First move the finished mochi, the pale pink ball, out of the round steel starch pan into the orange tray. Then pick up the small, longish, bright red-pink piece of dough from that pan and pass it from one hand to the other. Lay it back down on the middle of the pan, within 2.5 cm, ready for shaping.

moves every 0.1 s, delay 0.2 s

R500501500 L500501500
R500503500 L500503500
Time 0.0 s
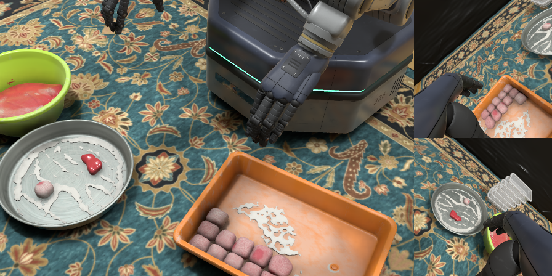C549 R460654469500600500426500432096t515488623i521606624m504606625r487607622l472604602e519641542 L528655396500600500574500568096t515512623i521394624m504394625r487393622l472396602e592641465

R500506500e498506498 L500506500e498506498
R500508501e498509498 L500508501e498509498
Re498507497 Le497507498
R500501500
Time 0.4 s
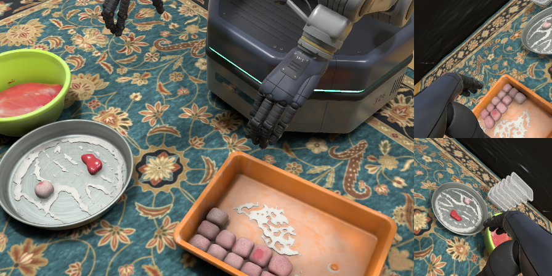C549 R460656469500600500426500432096t515488623i521606624m504606625r487607622l472604602e519643542 L528657396500600500574500568096t515512623i521394624m504394625r487393622l472396602e592643465

hold
hold
R499509493500501500500t500503501i500497501m500497500r500497500l500498501
R496518484500502499500t500511501i500489501m500488500r500488500l500491504
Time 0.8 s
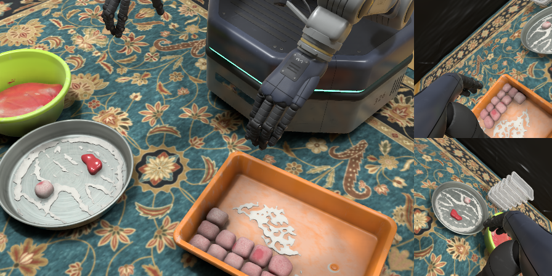C549 R460656469500600500426500432096t515488623i521606624m504606625r487607622l472604602e519643542 L528657396500600500574500568096t515512623i521394624m504394625r487393622l472396602e592643465

R493527476501503499500t500512501i500489501m500488500r500488500
R492532470501505499500t500512500i500489500m500488500r500489500
R491535467501505498500t500511500i500489500m500488500r500488500l501493503
R491536466501505498500t500512500i500489500m500488500r500488500l501486503
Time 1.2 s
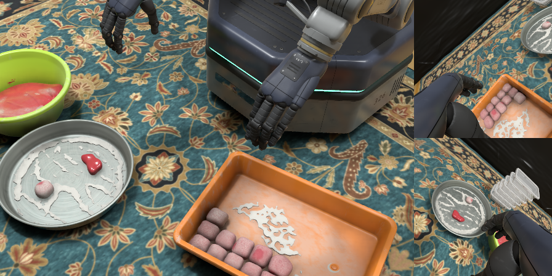C549 R458667459502600502423503436077t515501624i521593626m504593625r488594622l472596606e514644538 L528657396500600500574500568096t515512623i521394624m504394625r487393622l472396602e592643465

R491537466501505499500t500513500i500489500m500488500r500488500
R491537466501505499500t500503500i500499500m500499500r500495500
R490538468501505499500t501516498i500492499m500496499r500495500l500496500
R490539470501505499500t500503500i500496500m500496500
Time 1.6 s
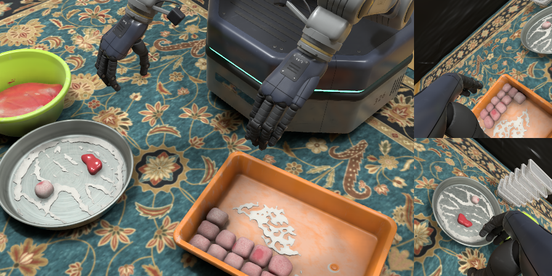C549 R454682444505600504419506442051t515514625i521581626m504580625r488580622l473582609e506644528 L528657396500600500574500568096t515512623i521394624m504394625r487393622l472396602e592643465

R490541476500503499500t500502500i500497500m500498500
R492540483499502499500t501515497i500490499m500493499l500499500
R494534490t500498500i500499500m500499500
R495525495i500502500
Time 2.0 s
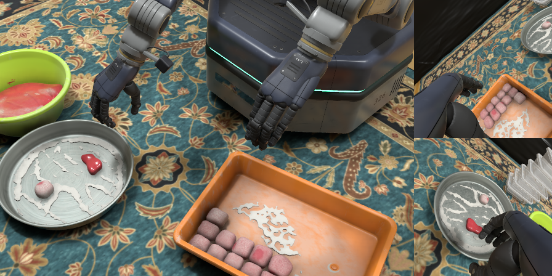C549 R450700434508600505416509447038t516523624i521574625m504576625r488577622l473579609e499642518 L528657396500600500574500568096t515512623i521394624m504394625r487393622l472396602e592643465

R497513498
R499504500
hold
hold
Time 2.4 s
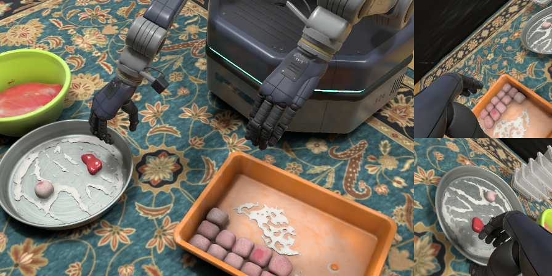C549 R448706432507600504416509447043t515518624i521576625m504576625r488577622l473579609e498642516 L528657396500600500574500568096t515512623i521394624m504394625r487393622l472396602e592643465

R501501495500504500500
R503502489500509500500
R506503484500514500500
R507503482500515500500
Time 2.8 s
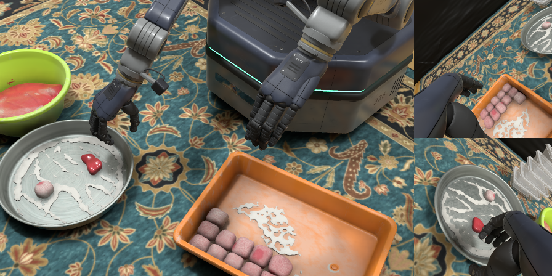C549 R449706430508600504413509452044t515518624i521576625m504576625r488577622l473579609e497641514 L528658396500600500574500568096t515512623i521394624m504394625r487393622l472396602e592643465

R504502488500510500500
hold
L500501500
R500500500
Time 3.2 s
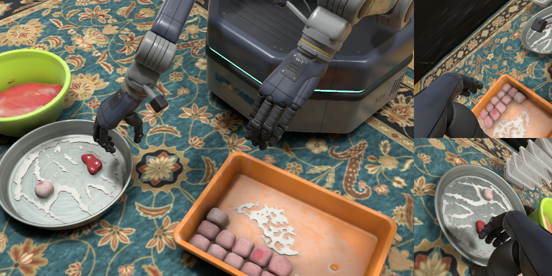C549 R451707425508600503406509466044t515518624i521576625m504576625r488577622l473579609e496639507 L528658396500600500574500568096t515512623i521394624m504394625r487393622l472396602e592643465

hold
Re495500501
Re489499503
Re486498504
Re486497503
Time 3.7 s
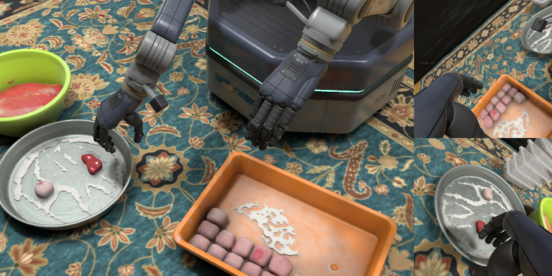C549 R451707425508600503406509466044t515518624i521576625m504576625r488577622l473579609e493639508 L528658396500600500574500568096t515512623i521394624m504394625r487393622l472396602e592643465

Re485497503
R500501499e484496503
Re484495502
Re484495502
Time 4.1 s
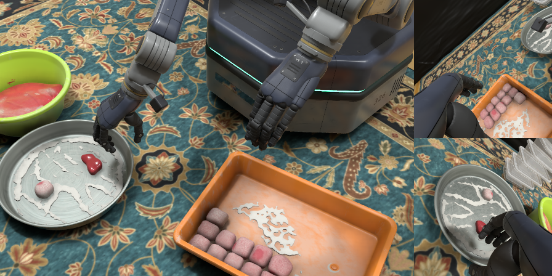C549 R451707425508600503406509466044t515518624i521576625m504576625r488577622l473579609e487637509 L528658396500600500574500568096t515512623i521394624m504394625r487393622l472396602e592643465

Re484494502
Re483493501
Re482491500
Re482491499
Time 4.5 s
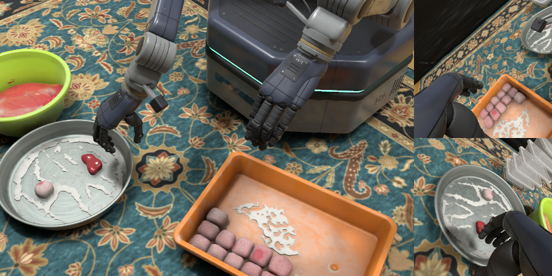C549 R451707425508600503406509466044t515518624i521576625m504576625r488577622l473579609e480634509 L528658396500600500574500568096t515512623i521394624m504394625r487393622l472396602e592643465

Re482490499
R501501500500500500500e482489498
Rt500501500i500498500m500499500r500498500l500498500e483487496
R502501493500506500500t500505500i500495500m500495500r500495500l500495500
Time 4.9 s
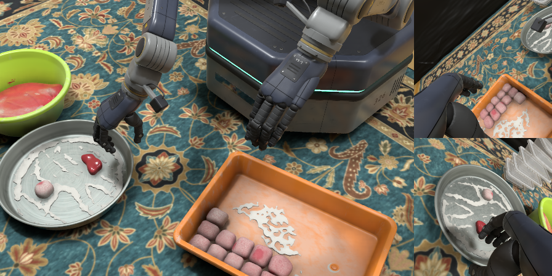C549 R451707425508600503406509466044t515518624i521576625m504576625r488577622l473579609e472630508 L528658396500600500574500568096t515512623i521394624m504394625r487393622l472396602e592643465

R504503485500513500500r500495500l500495500
R507511483500514500500t500504500i500495500m500495500r500495500l500495500
R505520487500511500500t500504500i500495500m500495500r500495500l500495500
R503524493500506500500i500495500m500495500r500495500l500495500
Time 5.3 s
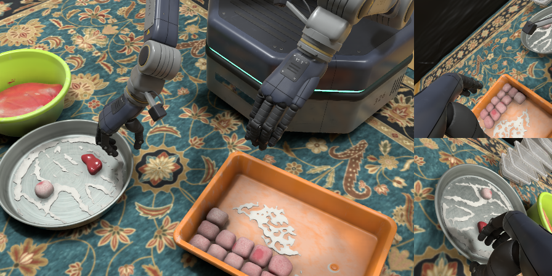C549 R453709421508600502402509480034t515522624i521571625m504571625r488571622l473573609e474626498 L528658396500600500574500568096t515512623i521394624m504394625r487393622l472396602e592643465

R501523497t500504500i500495500m500495500r500495500l500495500
R500516499t500504500i500495500m500495500r500495500l500495500
Rt500504500i500495500m500495500r500495500l500495500
Rt500504500i500495500m500495500r500495500l500495500
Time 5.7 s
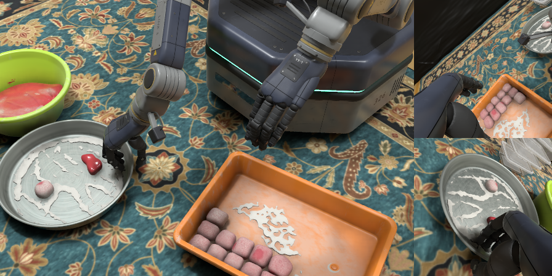C549 R454718419509600502402509485023t515527624i521564625m504565625r488565622l472567609e482624489 L528658396500600500574500568096t515512623i521394624m504394625r487393622l472396602e592643465

R499502500t500504500i500495500m500495500r500494500l500495500
Rt500504500i500495500m500495500r500494500l500495500
Rt499504500i500495500m500495500r500494500l500495500
Rt499505500i500494500m500495500r500499500l500495500
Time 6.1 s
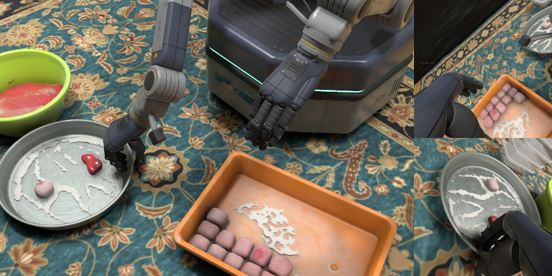C549 R453718419509600501401509485012t516531624i521558626m504558625r488558622l472560609e482624489 L528658396500600500574500568096t515512623i521394624m504394625r487393622l472396602e592643465

Rt500505500i500494500m500495500r500500499l500495500
Rt500505500i500500499m500495500l500496500
Rt500505500i500501499
R506502502t501506498i500494498m500498499l501495500
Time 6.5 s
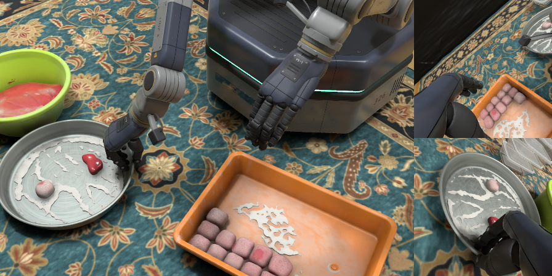C549 R453718419509600501402509485003t515536625i521554626m504553626r487557622l472555609e482624489 L528658396500600500574500568096t515512623i521394624m504394625r487393622l472396602e592643465

R513502505500498499500t502513495i499489497m500496497r500499500
R521502509500497497500t502520491i499486495m501493495r500498499l501498499e489509520
R527502512501496496500t502521491l500498499e490510523
R532502514501495496500i499487495r500498499e494512524
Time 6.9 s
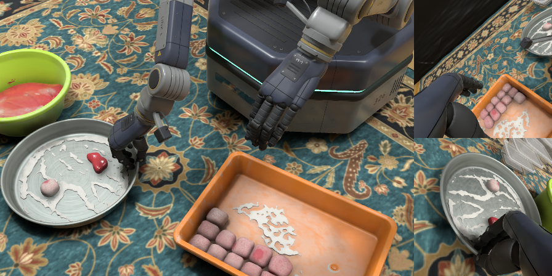C549 R458718421510599502402510483000t515537624i521552626m504552625r487556621l472551609e480626493 L528658396500600500574500568096t515512623i521394624m504394625r487393622l472396602e592643465

R535501516501495496500m500494498l500499500e497512524
R536501516501495495500
R535502516501495495500
R535502516501495495500
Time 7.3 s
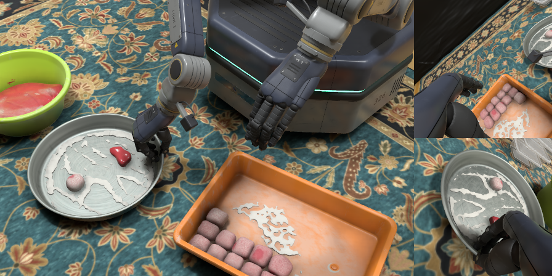C549 R473718428515599504404515475000t516537624i522552626m505552625r487554620l472550609e479631503 L528658396500600500574500568096t515512623i521394624m504394625r487393622l472396602e592643465

R535502516502494495500
R533502515502495495500
R530502513501496495500e503505513
R524502511501496495500
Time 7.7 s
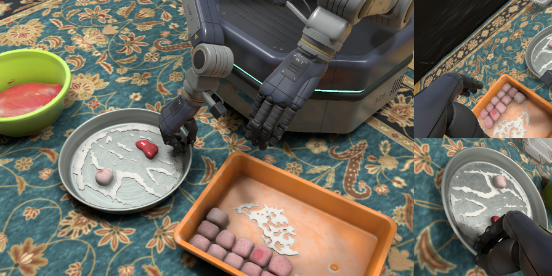C549 R488718435519598507407521468001t516536624i522552626m504553625r487554620l472550609e482636511 L528658396500600500574500568096t515512623i521394624m504394625r487393622l472396602e592643465

R518502508501497496500
R511502505
R505502502501499498500
hold
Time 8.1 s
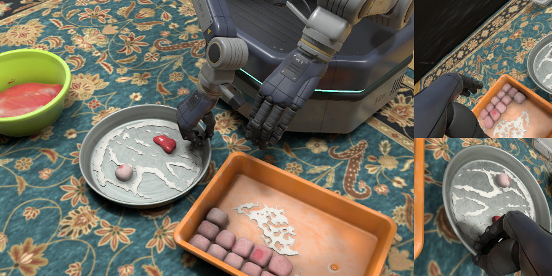C549 R496718439522597509410524465002t516535624i522552626m504552625r487554620l472550609e483637513 L528658396500600500574500568096t515512623i521394624m504394625r487393622l472396602e592643465

hold
hold
hold
R501501500t500519493i498490496m500496498 Lt500497501i500503501m500503500r500503500l500502501
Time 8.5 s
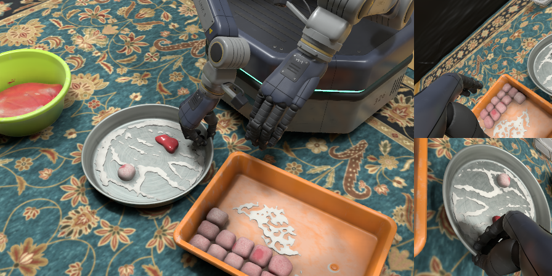C549 R496718439522597509410524464002t516535624i522552626m504552625r487554620l472550609e483637514 L528658396500600500574500568096t515512623i521394624m504394625r487393622l472396602e592643465

R501500500t500507498i499496499m500498499 L499502501t500489501i500511501m500512500r500512500l500509504
R501500500t500499500i500501500m500501500r500501500l500501500 L490506502500501500500t500488501i500511501m500512500r500512500
Rt500498500i501502500m500502500r500502500l500502500 L479510504500503500500t500488500i500511500m500512500r500512500
Rt500497500i501503500m500504500r500504500l500504500 L468515506500505500500t500489500i500511500m500512500r500512500l501507503
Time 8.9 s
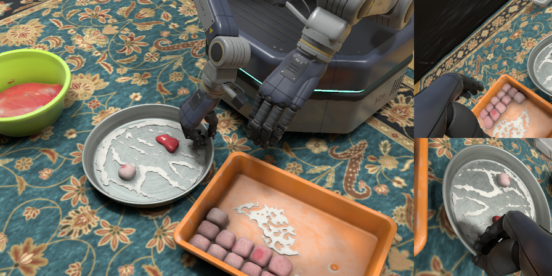C549 R497718439523597509410525464004t516534625i522553626m504553625r487554620l473550609e483637514 L527659396500600500574500567083t515502625i521405626m504404625r487404622l472403606e592643465

R500499500t500497500i500504500m500505500r500505500l500505500 L460520508500506500500t500496500i500502500m500501500r500506500
R501489500t500490500i500514499m500512500r500510501l499517500 L455521509499506501500t501482500i500509500m500505500r500505500l500508502
R500478501t499484500i499520499m500517500r500519501l499521501 L455521509499506501500t500496500i500504500m500504500r500503500
R492469506498498501500t499478499i499521499m500518500r500523501l499523501e494502521 L455522508500506501500
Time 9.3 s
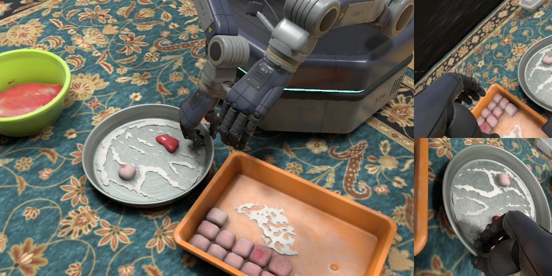C549 R497717439524597510410526464012t516530625i523557626m504558625r487559620l473555609e483637514 L513665399501600501579499562067t515493625i521412626m504411625r488413622l473410608e589644461

R482467512495494502500t499479500i499522500m500519501r500519501l500524499e495503534 L455522508500506501500l500501500
R473478514494492502500t500488500m500517500r500514500e494502541 L459519508499506500500
R468491515493491502500i499508500l501508498e489497539 L465516507499505500500
R465497517492490503500l501502499e482491540 L466516506500505501500
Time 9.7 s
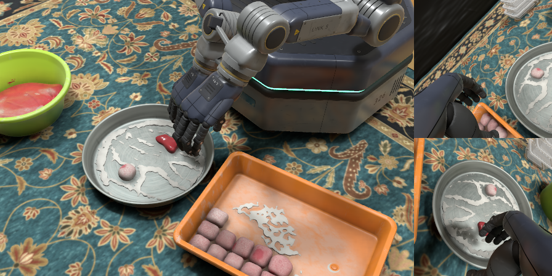C549 R490703443521598505413521456066t515505625i522588626m504584626r487586622l471590609e481638528 L491675403501600500585499553058t515489625i521417626m504416625r488416622l472414609e578644453

R459496520491489503500e474483543 L461519507500506501500
R455497523490488503500e469475544 L457522508500506501500
R454497524490488503500l500499500e469470542 L455522509500506501500
R458497522491489503500e474470535 L456523510500506501500
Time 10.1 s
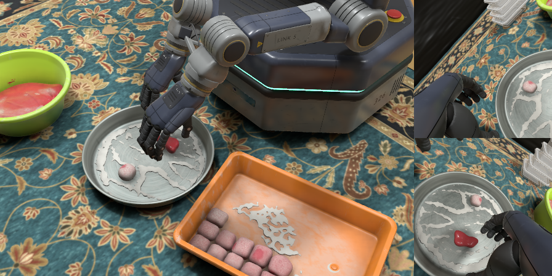C549 R472701451517598494421510440070t515504625i521589625m504589625r487590622l472592608e471632546 L474683406501600500589499546058t515490625i521417626m504416625r488416622l472414609e568643447

R468498517493491502500l500501500 L459528511499505501500
R479499512495494501500l500501500 L465533513499504501500
R489500505 L474537516500503501500
R496500501 L482537516500502501500
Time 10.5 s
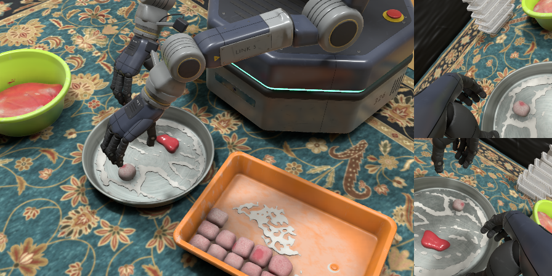C549 R458700458515598486430501429070t515504625i521589625m504589625r487590622l472592608e463622557 L456695411501600500592499538058t515490625i521417626m504416625r488416622l472414609e555639443

R500500500500500501500 L490531513
L495521509
L499511504
L499504501
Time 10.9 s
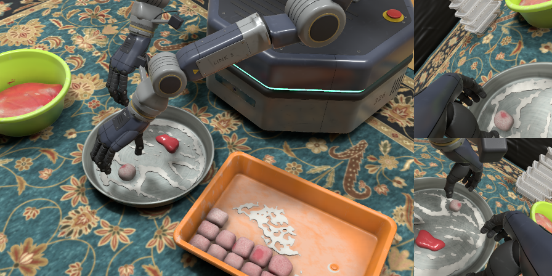C549 R457700459515598485430500429070t515504625i521589625m504589625r487590622l473591608e463621558 L451708416500600500593500537058t515490625i521417626m504416625r488416622l472414609e548636443

hold
hold
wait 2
R500502499 L500501499
hold
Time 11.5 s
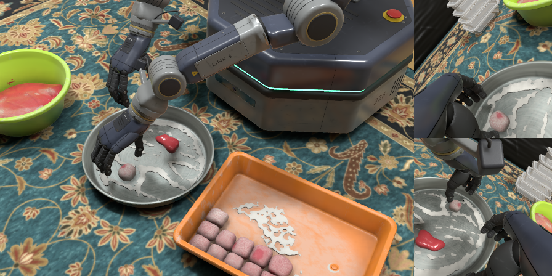C549 R457700459515598485430500429070t515504625i521589625m504589625r487590622l473591608e463621558 L451709417500600500593500537058t515490625i521417626m504416625r488416622l472414609e548635443

hold
L500509500
L501517500
L502522501
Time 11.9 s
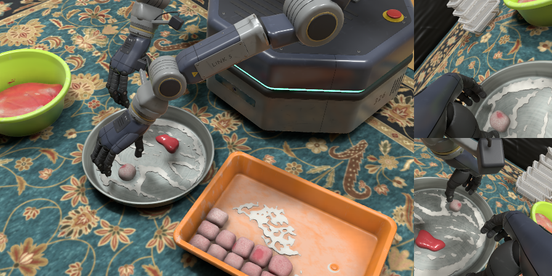C549 R457700458515598485430500429070t515504625i521589625m504589625r487590622l473591608e463622557 L451710416500600500593500537058t515490625i521417626m504416625r488416622l472414609e547635442

L501522501
L501520500
L501517500
L500510501
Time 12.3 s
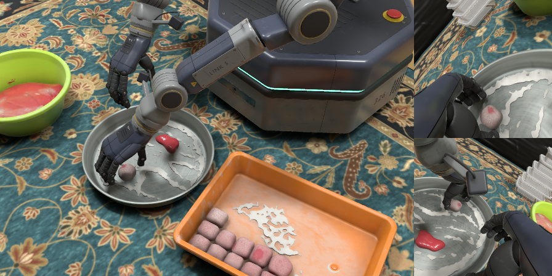C549 R457700458515598485430500429070t515504625i521589625m504589625r487590622l473591608e463622558 L452719417500600500593500537058t515490625i521417626m504416625r488416622l472414609e543633441

hold
hold
L500502500
hold
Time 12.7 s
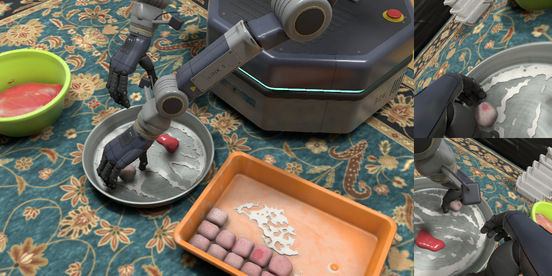C549 R457700458515598485430500429070t515504625i521589625m504589625r487590622l473591608e463622558 L452721417500600500593500537058t515490625i521417626m504416625r488416622l472414609e541632441

hold
Lt500494500i500506500m500507500r500507500l500508500
Lt500488500i500511500m500512500r500512500l500513500
Lt500489500i500512500m500512500r500512500
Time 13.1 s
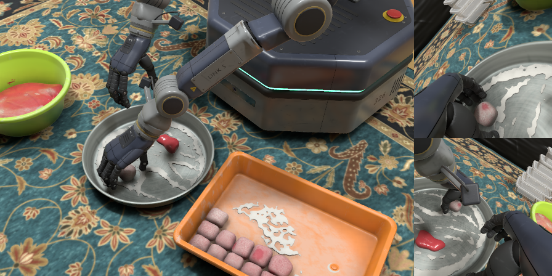C549 R457700458515598485430500429070t515504625i521589625m504589625r487590622l473591608e463622558 L452722417500600500593500537055t515488625i521418626m504418625r488418622l472417609e542632441

Lt500497500i500502500m500501500r500505500l500504500
Lt500496499i500502499m500501499r500505500l500504500
Lt500496499i500502499m500502499r500505500l500505500
hold
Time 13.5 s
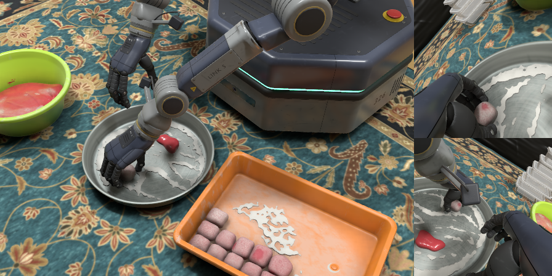C549 R457700458515598485430500429070t515504625i521589625m504589625r487590622l473591608e463622558 L452722417500600500593500537038t515479624i521427626m504426625r488429622l472427609e542632441

Li500502500
Lt500498500i500502500
hold
Lt500497500i500502500
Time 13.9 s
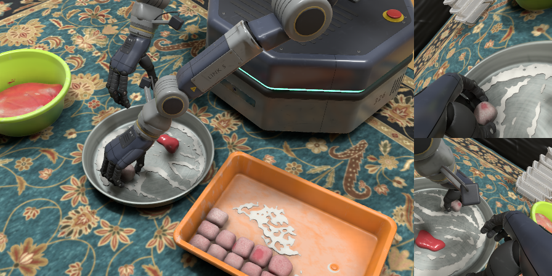C549 R457700458515598485430500429070t515504625i521589625m504589625r487590622l473591608e463622558 L452722417500600500593500537033t515477624i521429625m504429625r488434622l472431609e542632441

Lr500501500l501501500
Li500502500m500502501
Lt500497499m500502500r500501500l500501500
Li500503500m500502500r500501500l500501500
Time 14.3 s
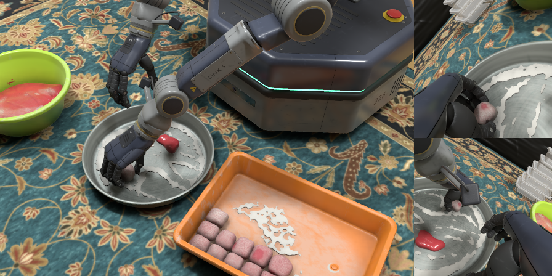C549 R457700458515598485430500429070t515504625i521589625m504589625r487590622l473591608e463622558 L452722417500600500593500537031t515476624i521430625m504429625r488434622l473432609e542632441

L498502500m500502500r500502500l500502500
hold
Lt500498500
hold
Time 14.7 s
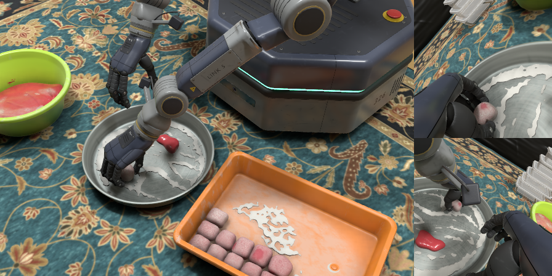C549 R457700458515598485430500429070t515504625i521589625m504589625r487590622l473591608e463622558 L452722417500600500593500537029t515475624i521431626m504431625r488436622l473434609e541631441

Lt500499501
Lt500499500
Lt500498500r500501500l500501500
Rt500497500i499504500m500490498r500495499l500499500 Lm500502500
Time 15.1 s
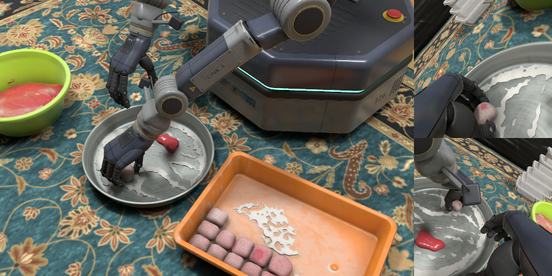C549 R457700458515598485430500429070t515504625i521589625m504589625r487590622l473591608e463622558 L452722417500600500593500537029t515476624i521431626m504431626r488436622l473434609e541631441

Rt500491500i497510500m500470484r501473492l501485503
Rt499487499i495514499m501461466r502454469l505458493 Ll500501500
Rt500488498i496511498m502469457r502460454l507449468 Li500502500r500501500
Rm502486468r502481457l504469453 Lt500497500
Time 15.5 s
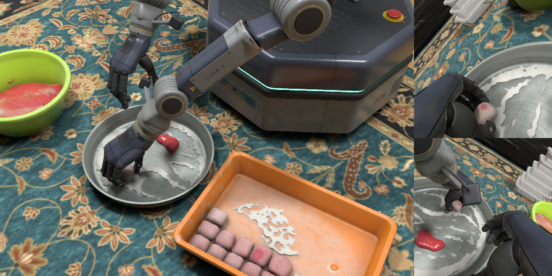C549 R457700458515598485430500429069t515498625i519598626m504566615r488570616l473581610e463622558 L452722417500600500593500537029t515476624i521431626m504432626r488437622l472435609e541631441

Rl501491464
Rm500499494 Lm500502499l500501500
Rt500499500r500500498l500501494 Lt500497499i500503499r500501500
Rr500500499 L499499499t500498500i500502500
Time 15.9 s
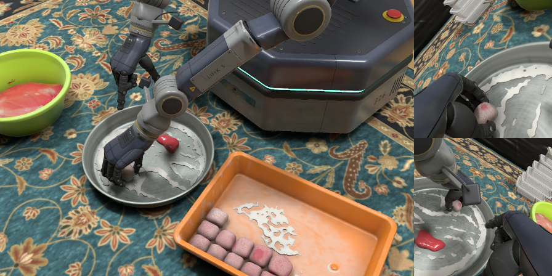C549 R457700458515598485430500429072t515488623i516606624m506544575r490540567l479538563e463622558 L452722417500600500593500537028t515475625i521432626m504432626r488438622l472436609e541631441

L499489499
L501476499i500501500
L507466497t500497499i500502499m500502500r500501500l500501500
L514462495
